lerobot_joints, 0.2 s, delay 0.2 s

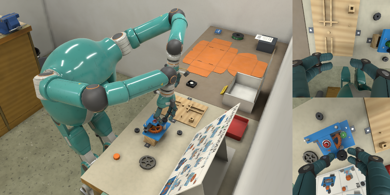R joints 128 35 -85 82 109 -87 -4, 501 34 972, 0 0 -100, 23 97 0, 29, tips 0 -24 145, 12 22 146, -12 23 147. L joints 129 83 -89 122 -69 85 -19, 415 217 986, 0 0 -100, 11 -99 0, 36, tips 0 27 129, 12 -25 131, -12 -26 130. Torso joints 409. Base. Camera 937 -683 1783, -46 62 -64, 80 61 1
{"right_j1.pos": 128.4, "right_j2.pos": 35.1, "right_j3.pos": -85.2, "right_j4.pos": 81.6, "right_j5.pos": 108.7, "right_j6.pos": -86.6, "right_j7.pos": -4.0, "right_grip.pos": 23, "right_thumb_x.pos": 0.0, "right_thumb_y.pos": -23.7, "right_thumb_z.pos": 145.5, "right_index_x.pos": 11.5, "right_index_y.pos": 22.3, "right_index_z.pos": 146.1, "right_middle_x.pos": -11.5, "right_middle_y.pos": 22.7, "right_middle_z.pos": 146.7, "left_j1.pos": 128.5, "left_j2.pos": 83.3, "left_j3.pos": -89.0, "left_j4.pos": 122.5, "left_j5.pos": -69.3, "left_j6.pos": 85.2, "left_j7.pos": -19.1, "left_grip.pos": 28, "left_thumb_x.pos": 0.0, "left_thumb_y.pos": 27.1, "left_thumb_z.pos": 129.4, "left_index_x.pos": 11.5, "left_index_y.pos": -25.5, "left_index_z.pos": 130.5, "left_middle_x.pos": -11.5, "left_middle_y.pos": -25.8, "left_middle_z.pos": 130.4, "t1.pos": 408.7, "forward.pos": 0.0, "left.pos": 0.0, "turn_left.pos": 0.0}

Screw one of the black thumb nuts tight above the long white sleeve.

{"right_j1.pos": 125.1, "right_j2.pos": 34.4, "right_j3.pos": -80.7, "right_j4.pos": 81.0, "right_j5.pos": 105.2, "right_j6.pos": -89.5, "right_j7.pos": -54.7, "right_grip.pos": 23, "right_thumb_x.pos": 0.0, "right_thumb_y.pos": -22.9, "right_thumb_z.pos": 145.4, "right_index_x.pos": 11.5, "right_index_y.pos": 22.4, "right_index_z.pos": 146.1, "right_middle_x.pos": -11.5, "right_middle_y.pos": 22.8, "right_middle_z.pos": 146.7, "left_j1.pos": 128.2, "left_j2.pos": 83.2, "left_j3.pos": -89.3, "left_j4.pos": 122.5, "left_j5.pos": -69.5, "left_j6.pos": 84.9, "left_j7.pos": -19.1, "left_grip.pos": 29, "left_thumb_x.pos": 0.0, "left_thumb_y.pos": 27.0, "left_thumb_z.pos": 129.5, "left_index_x.pos": 11.5, "left_index_y.pos": -24.8, "left_index_z.pos": 130.3, "left_middle_x.pos": -11.5, "left_middle_y.pos": -25.9, "left_middle_z.pos": 130.3, "t1.pos": 410.2, "forward.pos": -0.1, "left.pos": 0.1, "turn_left.pos": 0.0}
